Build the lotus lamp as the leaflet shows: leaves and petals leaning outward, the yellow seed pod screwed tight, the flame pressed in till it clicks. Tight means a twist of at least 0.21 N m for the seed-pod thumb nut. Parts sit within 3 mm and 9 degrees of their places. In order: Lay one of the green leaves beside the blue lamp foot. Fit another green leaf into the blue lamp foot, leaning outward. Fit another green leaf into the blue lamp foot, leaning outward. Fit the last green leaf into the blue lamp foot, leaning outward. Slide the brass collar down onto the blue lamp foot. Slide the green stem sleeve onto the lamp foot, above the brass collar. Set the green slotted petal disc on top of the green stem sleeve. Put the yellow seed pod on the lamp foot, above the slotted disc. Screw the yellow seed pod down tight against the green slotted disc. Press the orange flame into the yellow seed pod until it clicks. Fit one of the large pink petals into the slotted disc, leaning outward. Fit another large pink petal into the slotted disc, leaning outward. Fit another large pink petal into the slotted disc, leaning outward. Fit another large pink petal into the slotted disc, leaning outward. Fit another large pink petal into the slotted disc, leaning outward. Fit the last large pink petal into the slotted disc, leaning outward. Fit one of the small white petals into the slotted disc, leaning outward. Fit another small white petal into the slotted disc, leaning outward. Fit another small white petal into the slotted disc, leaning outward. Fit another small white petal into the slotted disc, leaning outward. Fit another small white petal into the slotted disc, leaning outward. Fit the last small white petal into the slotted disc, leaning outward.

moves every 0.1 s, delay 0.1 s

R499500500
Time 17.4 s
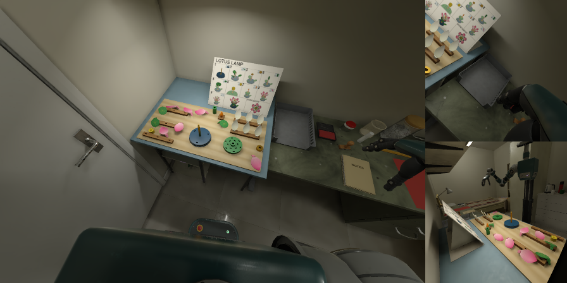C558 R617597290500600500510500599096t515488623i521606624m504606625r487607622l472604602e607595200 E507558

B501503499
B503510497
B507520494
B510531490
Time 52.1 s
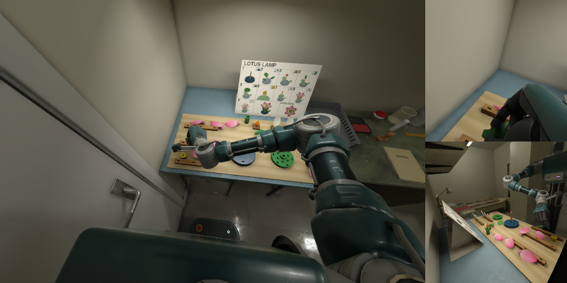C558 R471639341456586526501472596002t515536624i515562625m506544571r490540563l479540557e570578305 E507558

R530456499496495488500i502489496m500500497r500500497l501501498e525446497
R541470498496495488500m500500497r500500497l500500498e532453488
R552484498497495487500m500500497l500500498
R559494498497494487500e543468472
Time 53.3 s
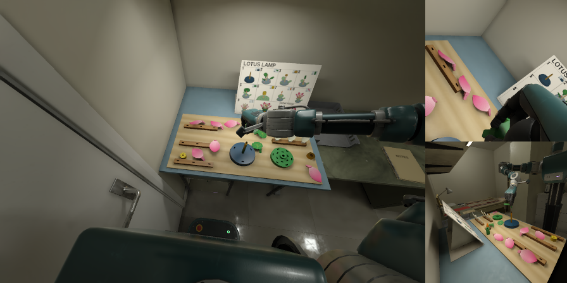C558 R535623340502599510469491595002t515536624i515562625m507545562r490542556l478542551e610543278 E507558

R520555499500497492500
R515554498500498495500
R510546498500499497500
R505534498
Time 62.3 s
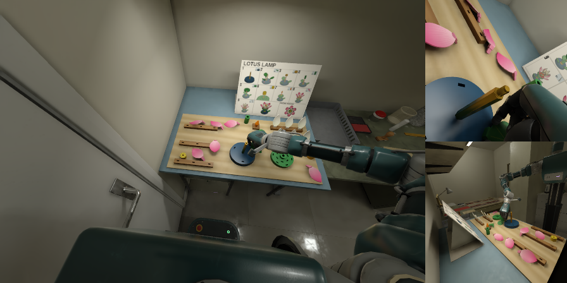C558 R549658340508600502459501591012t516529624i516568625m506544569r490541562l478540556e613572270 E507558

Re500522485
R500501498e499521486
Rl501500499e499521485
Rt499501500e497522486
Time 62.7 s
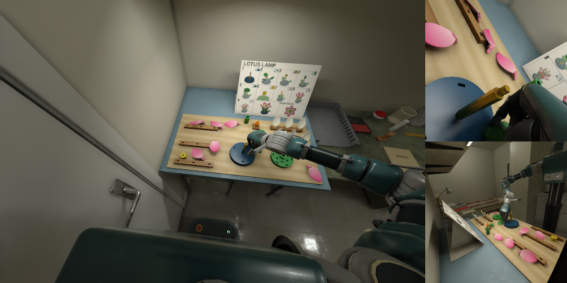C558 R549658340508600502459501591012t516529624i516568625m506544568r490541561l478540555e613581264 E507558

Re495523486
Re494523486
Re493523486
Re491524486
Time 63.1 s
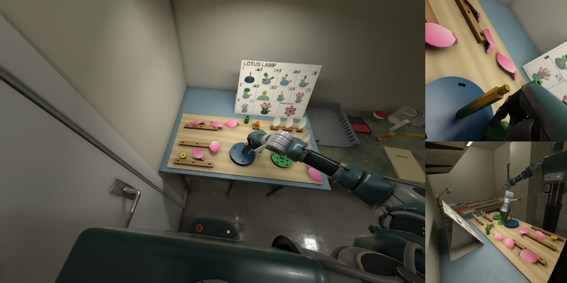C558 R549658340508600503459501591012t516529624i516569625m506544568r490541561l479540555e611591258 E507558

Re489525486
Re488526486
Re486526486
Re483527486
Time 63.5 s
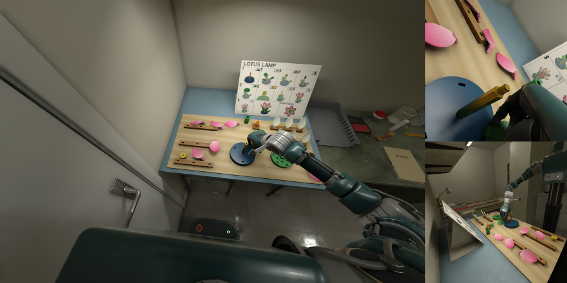C558 R549658340508600503459501591012t516530624i516569625m506544568r490541561l479540555e607601252 E507558

R499498499t499498500i499500500l500500501e486519490
R499494499t499488501i499508501m500500503r500500502l500500502e494508496
R501489501499497501500t499479501i499516501m500500505r500501503
R503485504497493505500t500479500i500517500m500500505r500501503l500500502
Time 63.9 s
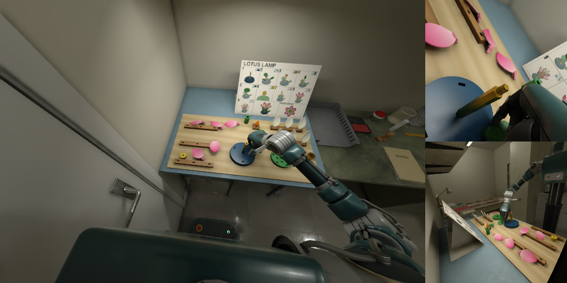C558 R550657340508600503459501591016t515526624i515571625m506543569r490541561l479540556e602609248 E507558

R508486510493486509500r500500502l500500502e507487514
R513491515489479513500e502489522
R515496518488476516500r500499501
R515499519487476515500l500499501
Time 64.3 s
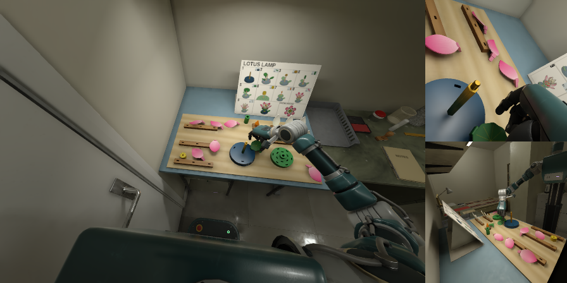C558 R553653343497600493441504581045t515506624i515588626m506543574r490542564l478540558e604604254 E507558

R513501517487476514500r500499501
R510504515488478512500r500499501
R509508512489482509500
R505508507492488505500
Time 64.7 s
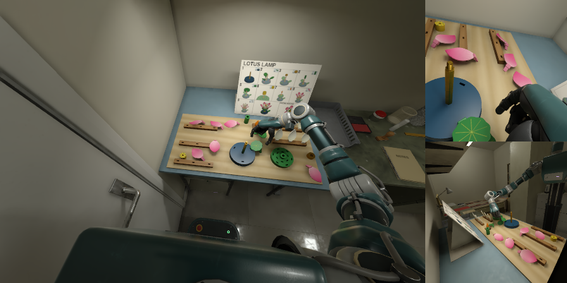C558 R559653350483594471417502556046t515505624i515588625m506543574r490540565l478539559e595602272 E507558

R502506502496494502500
R501504499
hold
hold
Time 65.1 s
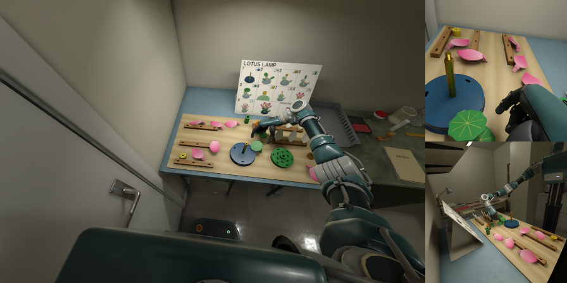C558 R561656352482591462411501546046t515505624i515588625m506543574r490540566l478539559e588600282 E507558

hold
R498504498501500498500
R498509496502500497500
R498514494502500497500
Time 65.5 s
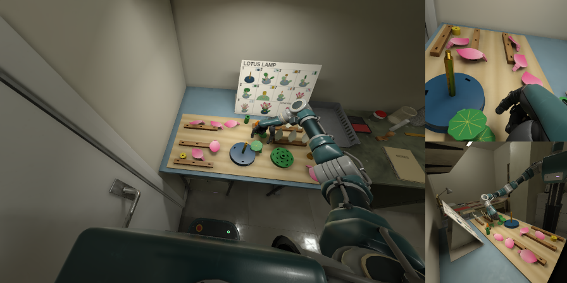C558 R561657352483591462411502546046t515505624i515588625m506543574r490540566l478539559e588600282 E507558

R497516493502500498500
R497515494
R497511495
R497507496
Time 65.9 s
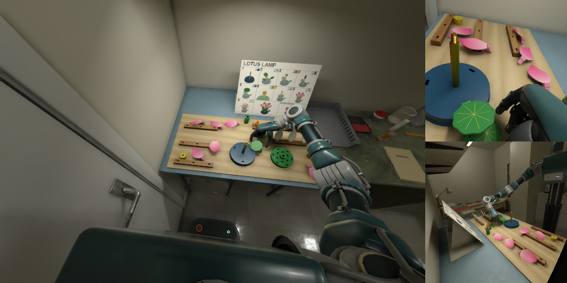C558 R560663350486592465411504546046t515505624i515588625m506543574r490540566l478539559e588602279 E507558

R498504497
hold
hold
hold
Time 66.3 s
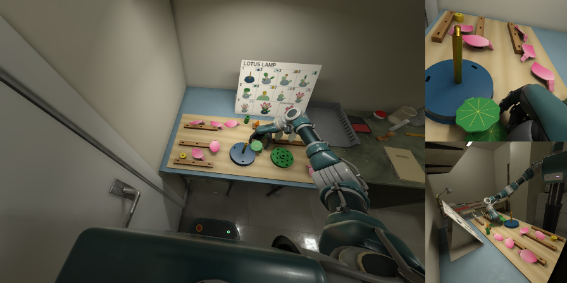C558 R560666349485592465411504546046t515505624i515588625m506543574r490540566l478539559e588603279 E507558

hold
hold
hold
R498499499
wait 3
Rt500506500i500495500
hold
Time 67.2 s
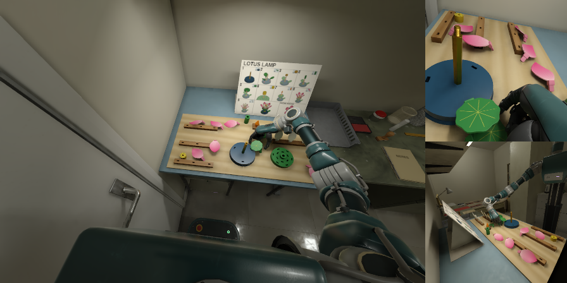C558 R559666349486592465411504546045t515505624i515588625m506543574r490540566l478539559e588604279 E507558

Rt500506500i500495500
Rt500505500i500495500
Ri500495500
Rt500504500i500495500
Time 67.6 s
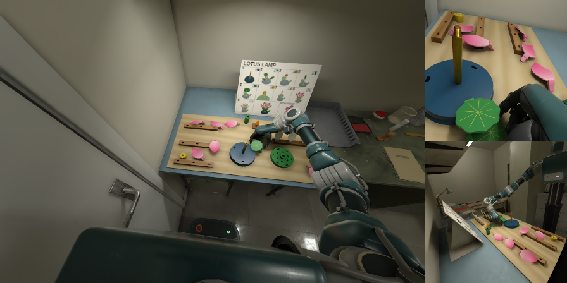C558 R559666349485592465411504546034t515513624i515581625m506543574r490540566l478539559e588604279 E507558

Rt500503500i500495500
Rt500504500i500495500
Ri500495500
Rt500504500i500495500
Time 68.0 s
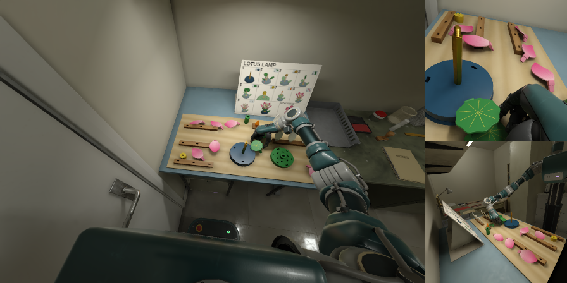C558 R559666349485592465411503546028t515516624i515576626m506543574r490540566l478539559e588604279 E507558

Rt500499500i500494500
hold
Ri500493499
Ri500493499
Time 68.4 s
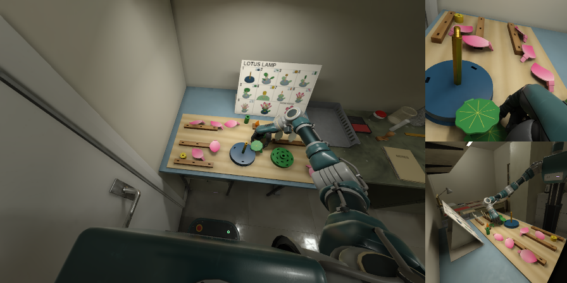C558 R559666349485592465411503546027t515516624i515572626m506543574r490540566l478539559e588603279 E507558

hold
Ri500496500
Ri500496500
Ri500495500
Rt500501500i500499499
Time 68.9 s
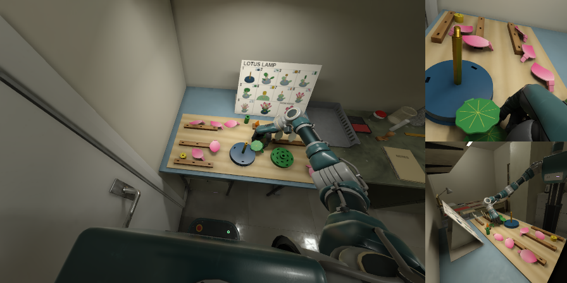C558 R559666349485592465411503546025t515515624i515567626m506543574r490540566l478539559e588604279 E507558

Rt501506500i501495499
Rt501510499i501491497m500500497r500500497l501500497
Ri501491498
Rm500500497r500500497
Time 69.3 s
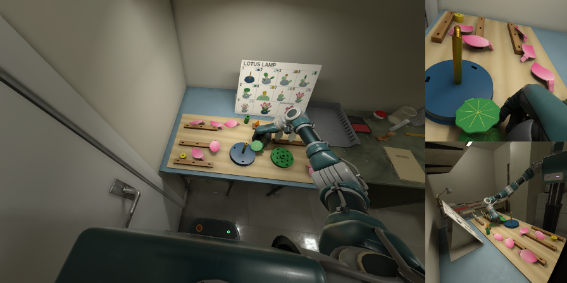C558 R560666349485592465411503546015t516522624i516561624m507543572r490540564l479539557e588604279 E507558

Rt500500501i500500501m500500497r500500497l500500498
Rt500500501i500500501m500500497l500501498
Rr500501498
Rt500503500i500497500
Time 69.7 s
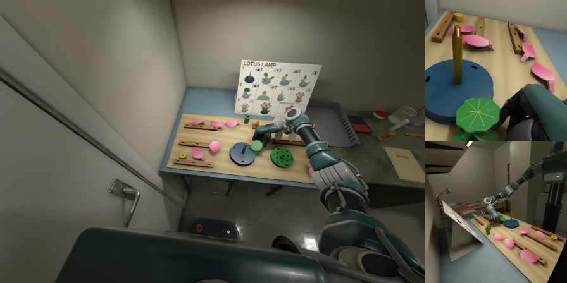C558 R560666349485592465411504546012t516524624i516559624m507544568r491540561l479540555e588604279 E507558

R500499499i500499500r499501500
R502499499500499500500i499503501m500500502r499500502l500500502
R504499500500498500500i499507500m500501504r500499504
R507499502500496499500t499500500i499508500r500499505
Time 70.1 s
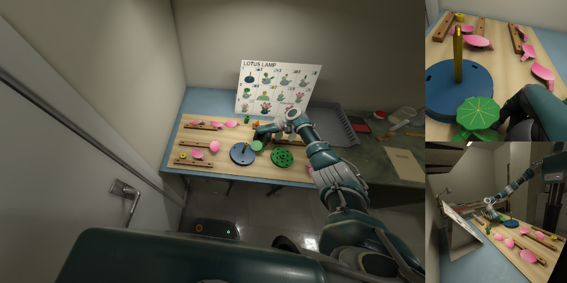C558 R560666349486592464411503545011t516526624i516560625m507543569r490541562l478540556e588603279 E507558

R509499503501495499500i499506500m500500502r500499503l500500502
R510499503500495500500m499500502r500500502
R510498503500495500500l500500502
R510498503500495500500m500500502
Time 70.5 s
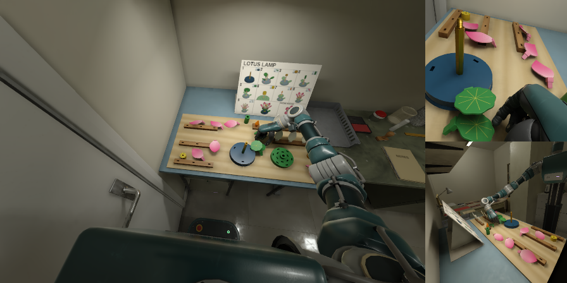C558 R565666351488592464408504539014t515526624i515567625m506544573r490540566l478540558e586601283 E507558

R511499503500495499500
R510499502500495499500l501499501
R508498501500496500500
R504498500500497500500
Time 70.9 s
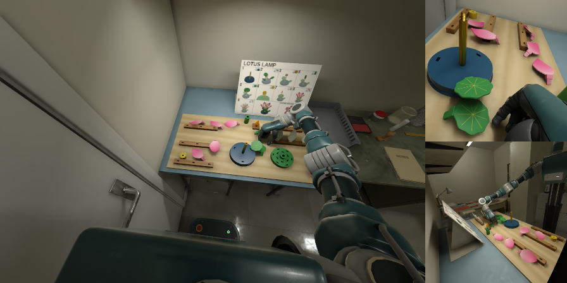C558 R570666352491593463405504532015t515526624i515568625m507544574r490540566l479539559e582596290 E507558

R502498499
hold
hold
hold
hold
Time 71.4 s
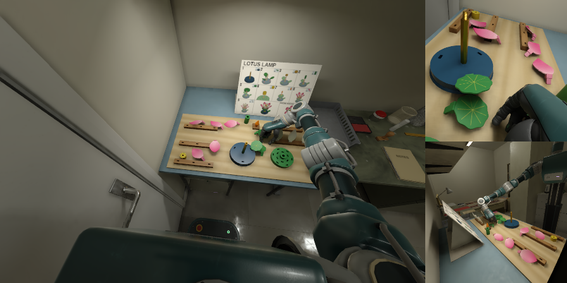C558 R571665353492593463405504530015t515526624i515568625m507544574r490540566l479539559e579594293 E507558

hold
hold
R498499497
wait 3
R499492500t500498500i500501500
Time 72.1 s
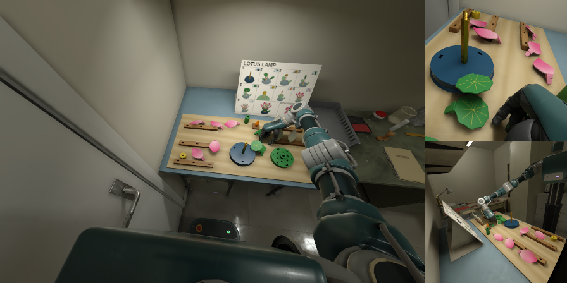C558 R571665353492593463405504530015t515526624i515568625m507544574r490540566l479539559e580594293 E507558

R499485501501499500500
R498478499504498499500
R496474495507497498500
R495473490512495497500
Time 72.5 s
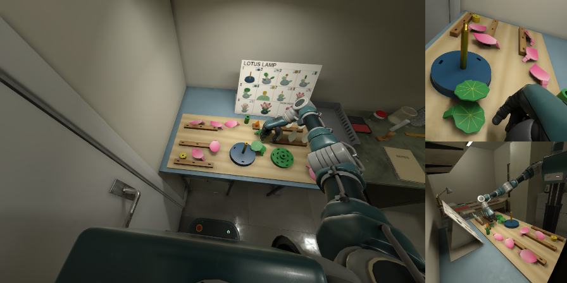C558 R571659353494594466404504528017t515524624i515569625m507544574r490540566l479539559e584595289 E507558

R493478486516492497500e532505464
R491482482519490497500
R489484480521489497500
R487485474527487498500
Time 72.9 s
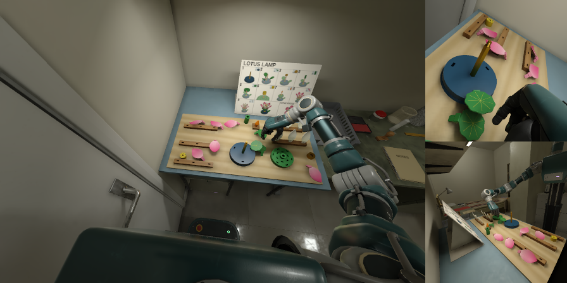C558 R568650348501599490402503517017t515524624i515569625m507544574r490540566l479539559e597597274 E507558

R486487468532484498500
R487494469530485499500
R490503478523488500500
R494509489513493501500
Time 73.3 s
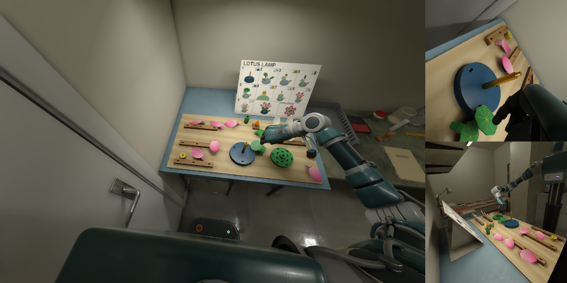C558 R563646338502595532400503497017t515524624i515569625m507544574r490540566l479539559e609597252 E507558

R497510496
R498507499
hold
hold
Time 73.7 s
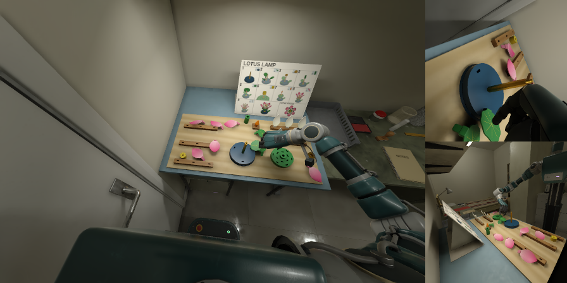C558 R563650337499592539400502494017t515524624i515569625m507544574r490540566l479539559e610598245 E507558

hold
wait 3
R499500501
hold
hold
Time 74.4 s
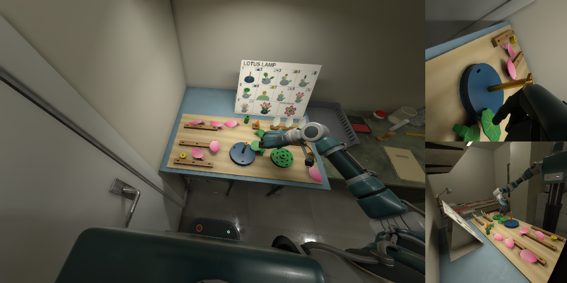C558 R563650337499592539400502494017t515524624i515569625m507544574r490540566l479539559e610598246 E507558

hold
R500505496501500500500
R500512494
R500520493501501501500
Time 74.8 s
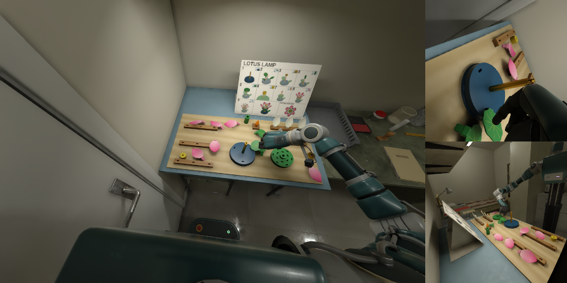C558 R563652336499592540400502494017t515524624i515569625m507544574r490540566l479539559e610599245 E507558

R500524495
R500523499501500501500
R501524503i500502501
R502525505
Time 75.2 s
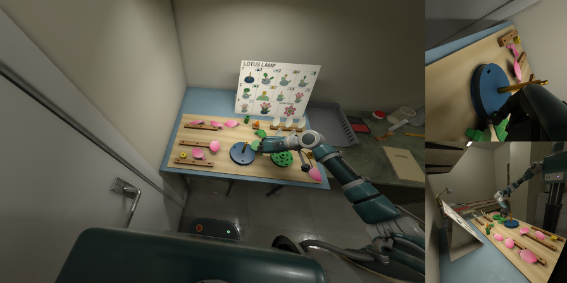C558 R563657337496591542400498494017t515524624i515567624m507544574r490540566l479539559e610601245 E507558

R504525506i500503502
R505524507
hold
Ri501501503
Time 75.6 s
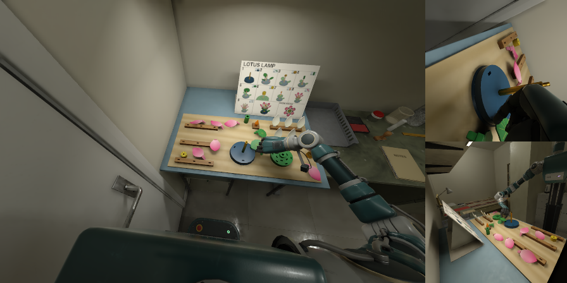C557 R563658338494590542400497492018t515524624i514570624m507544574r490540566l479539559e609603247 E507558

hold
Ri501498502
Ri501495500
Ri500498499
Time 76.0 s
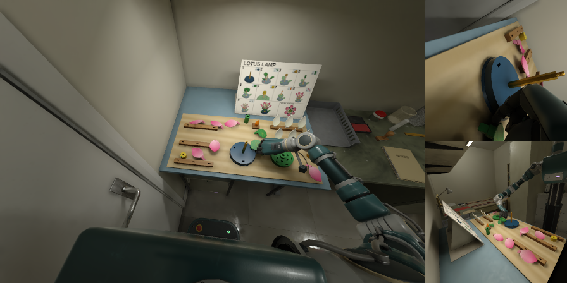C558 R563664337496591540400498493018t515524624i515571627m507544574r490540566l479539559e606604244 E507558

R498495495
R499494495
R500490495
R499486494
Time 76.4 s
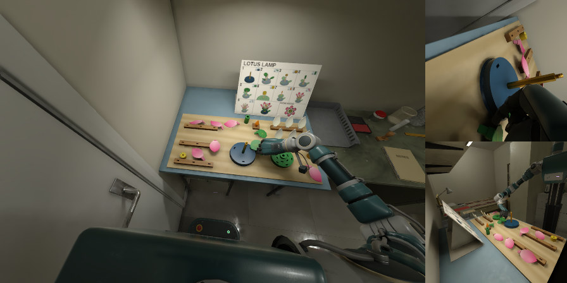C558 R563662336498591541400500494018t515524624i515570626m507544574r490540566l479539559e607603244 E507558

R499484492
R499484492
R499486493
R499490495
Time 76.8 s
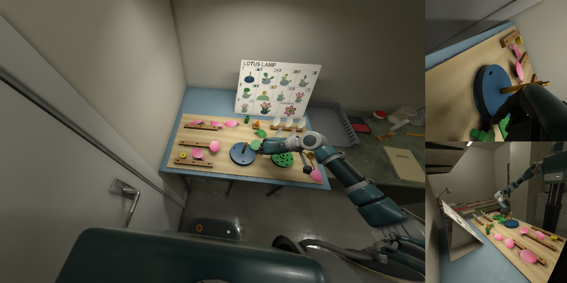C558 R563656333498591541400500494018t515524624i515570626m507544574r490540566l479539559e610600241 E507558

R499495497
R499498499
hold
hold
R499504499506500500500
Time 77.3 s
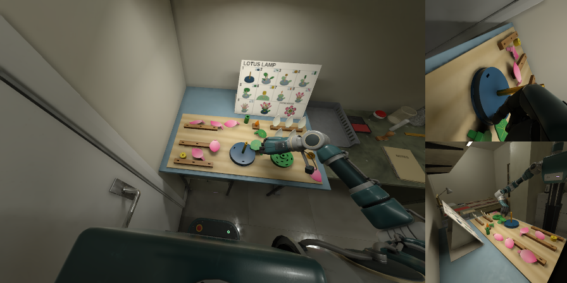C558 R563654332498591541400500494018t515524624i515570626m507544574r490540566l479539559e611598240 E507558

R499509499513501500500
R498515500518501500500
R498519503519501501500
R498518506513501501500
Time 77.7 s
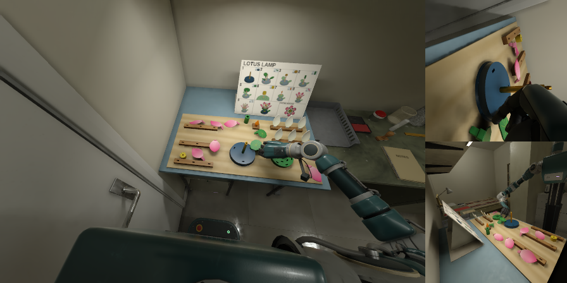C558 R563658334498582558400501495018t515524624i515570626m507544574r490540566l479539559e611600235 E507558

R499514507506500500500
R499509507
R499505504
hold
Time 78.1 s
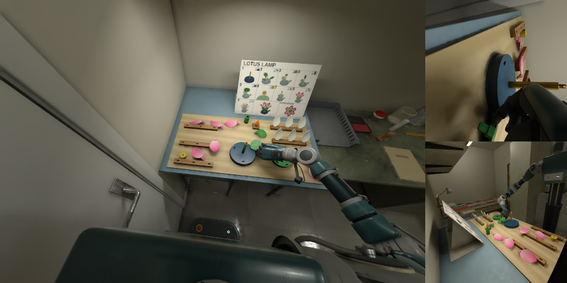C558 R563664337497576565400500496018t515524624i515570626m507544574r490540566l479539559e607605233 E507558

hold
hold
R499500499t500504500i500493499
R499500498
R499500498t500504500i500494500
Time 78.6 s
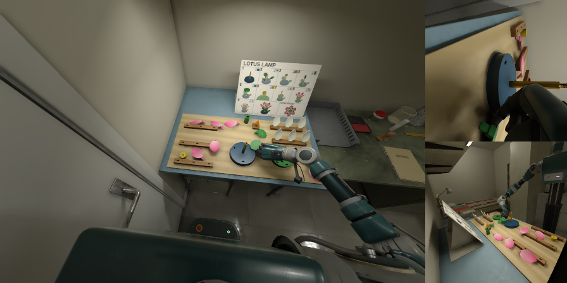C558 R563664337497576564400500496014t515526624i515566625m507544574r490540566l479539559e607605233 E507558

Rt500504500i500496500
Ri500496500
Rt500504500i500495500
Rt500498500i500495500
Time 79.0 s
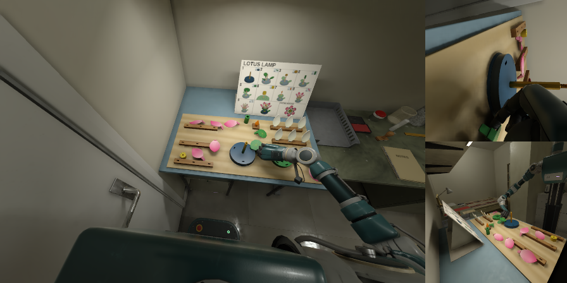C558 R563664337497576564400500496007t515530624i515561625m507544574r490540566l479539559e607605233 E507558

Rt500502499i500498499
R500499499t501507498i501494497m500500498r500501498l500500499
R504494500t502514496i502491496m500500497r500500497l500500497
R511487500i502490496m500500497r500500497
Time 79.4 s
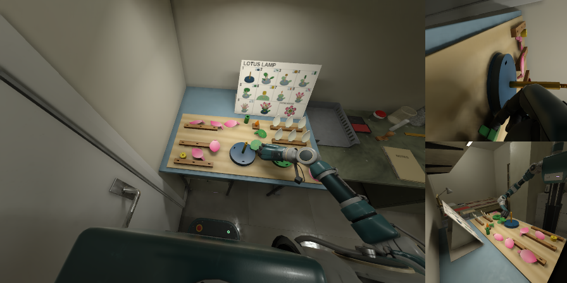C558 R564664337497576564400500496005t515531624i516558625m507544573r490540565l479539559e607605233 E507558

R521475500t501512497m500500497r500500497l501500497
R528465500t501511497m500500497r500500497e517474497
R529458498500502500500m500500497r500500497l501501498
R523457494500504500500i501489497m500500497r500500497l500500498
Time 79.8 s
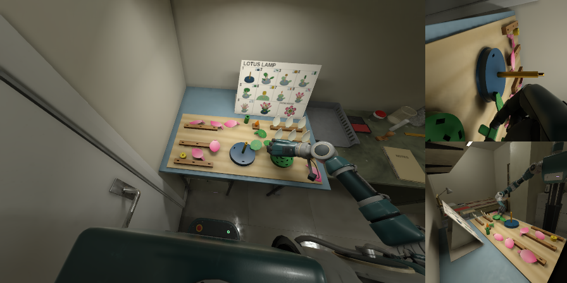C558 R574652337498576564400501496004t515532624i516559625m507544569r490540561l479539555e612599232 E507558

R505464484500508499500
R486473477500512499500m500500497r500501497l500500498
R474488474500512500500
R472499476500512500500i502489496m500500497l500501498
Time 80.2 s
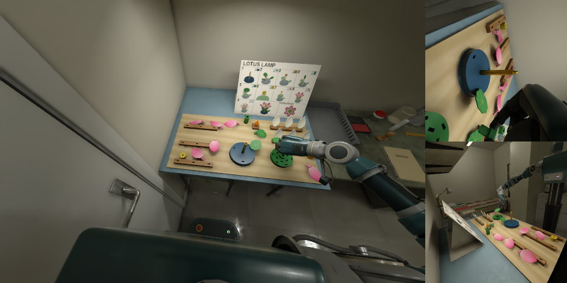C558 R574639330507577564400501510004t515532624i516558625m507544566r491540558l479540553e619583225 E507558

R471506477500511500500e502492490
R472515479500512501500m500501498r499501499l500501499e489526480
R475528481500514501500e472557469
R483536485500515500500
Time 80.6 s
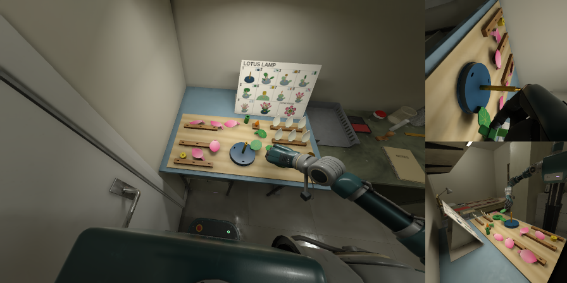C558 R563644320517577561404500527004t515532624i516558625m507545563r490541557l478541551e619581220 E507558

R489540490500513499500r500502499l500501500
R494538495500509499500
R497530498
R499519499500502500500
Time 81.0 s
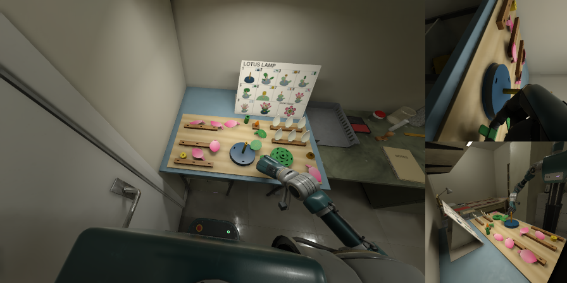C558 R560660317527577558409500542005t515532624i516558625m507545563r490543556l478542551e604605209 E507558

R499511500
R499506499
hold
hold
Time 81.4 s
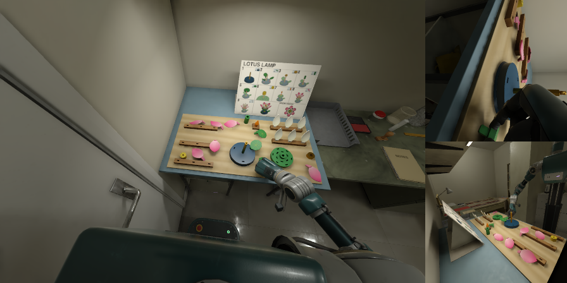C558 R560665317528577557410500543005t515532624i516558625m507545563r490543556l478542551e601608208 E507558

Rt502510497i502490496
Rt501505499i501495499
Rt500499500i499500500
Ri500501500
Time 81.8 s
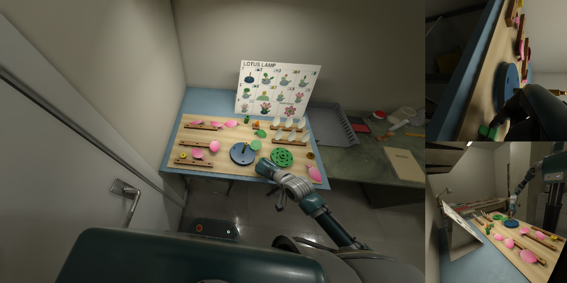C558 R560664317528577557410500543005t515532624i516559626m507545563r490543556l478542551e601608208 E507558

Rt500498500i500501500
Rt500498500i500502500
Rt500497500i499503500
Rt500494500i499508500m500500503r500499502l500500502
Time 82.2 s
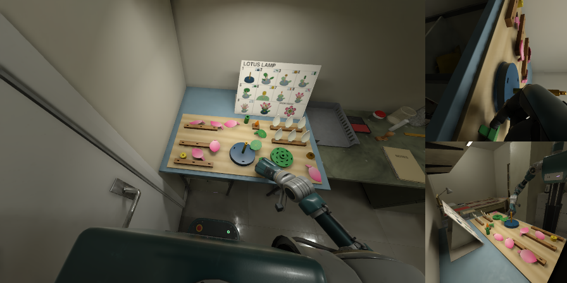C558 R560664317528577557410500543009t515529624i516561626m507545563r490543556l478542551e601608208 E507558

Rt500496500m500498507r500498506l501498505
Rm500497506r500499504l500499503
Ri500502500m499499506r500497504l501498505
Rm499501504r500498504
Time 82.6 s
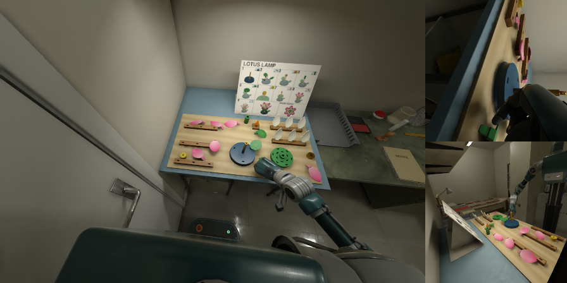C558 R560664317528577557410500543016t515525624i515569626m507543569r490541560l478540555e601608208 E507558

R498499500m500501503
R497496499m500500502l500500502
R496493497m500500502r500500502
R496489498496500502500
